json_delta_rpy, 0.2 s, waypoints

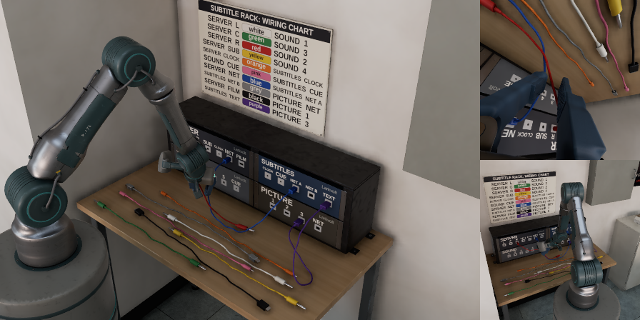R 559 -142 120, 48 26 -84, -36 93 8, 24. Base. Camera -738 -980 1170, 76 40 -52, 46 -89 -1

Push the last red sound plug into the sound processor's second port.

{"arm": {"position": {"x": 0.6, "y": -17.9, "z": 1.6}, "rotation": {"roll": 0.6, "pitch": -0.8, "yaw": -10.0}}}
